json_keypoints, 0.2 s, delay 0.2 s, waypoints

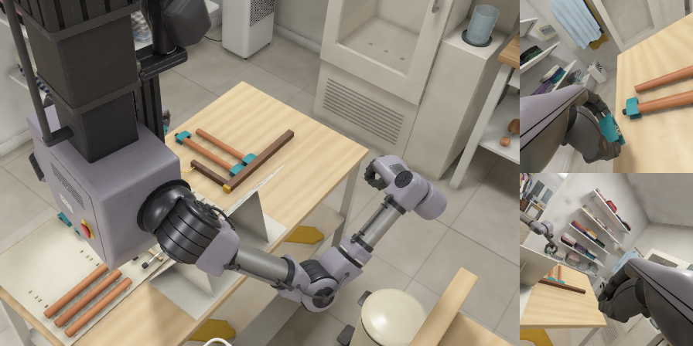R 602 -248 1142, 17 47 -86, 29 81 50, 0, tips 15 41 123, 21 51 125, 5 49 125, -12 41 60, -27 39 55. L 433 489 879, 6 4 -100, -81 -58 -7, 46, tips 15 -17 124, 23 -78 125, 5 -78 125, -12 -42 57, -28 -39 52. Base. Camera -337 -779 2231, 48 49 -73, 75 -66 5
{"right": {"points": [580.6, -304.8, 1246.3, 598.6, -256.4, 1137.5, 604.5, -240.2, 1147.5], "thumb": [15.0, 40.9, 123.4], "index": [20.8, 51.3, 125.2], "middle": [5.0, 48.7, 124.7], "ring": [-11.6, 41.5, 60.0], "little": [-27.3, 38.6, 55.1]}, "left": {"points": [426.0, 484.4, 998.8, 405.7, 470.3, 876.8, 459.6, 508.4, 881.3], "thumb": [15.5, -17.2, 124.3], "index": [23.3, -78.4, 124.9], "middle": [5.0, -78.4, 125.2], "ring": [-11.7, -41.8, 57.1], "little": [-27.5, -39.3, 52.1]}, "base": [0.0, 0.0, 0.000]}

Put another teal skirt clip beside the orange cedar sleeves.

{"right": {"points": [581.5, -305.0, 1247.0, 599.4, -256.6, 1138.2, 605.3, -240.2, 1148.3], "thumb": [15.9, 43.7, 122.5], "index": [20.7, 49.8, 125.3], "middle": [5.0, 48.0, 124.4], "ring": [-11.4, 40.9, 58.6], "little": [-27.1, 38.7, 54.2]}, "left": {"points": [506.5, 504.8, 998.6, 492.4, 500.1, 876.8, 540.6, 516.9, 881.3], "thumb": [15.1, -23.7, 123.5], "index": [23.3, -74.5, 124.5], "middle": [5.0, -74.6, 124.6], "ring": [-11.5, -41.9, 57.1], "little": [-27.1, -38.6, 52.7]}, "base": [-0.1, -0.4, 0.000]}
